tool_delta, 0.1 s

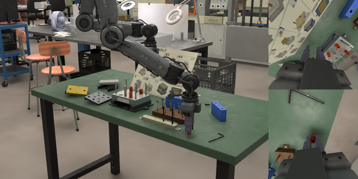R 223 593 1391, 1 100 0, -41 0 -91, 18. L 81 452 1914, 0 100 0, -34 0 -94, 26. Base. Camera 622, -1 29 96, 100 2 0

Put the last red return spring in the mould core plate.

R500500488500500500492 L500500500500500500500 B500500500
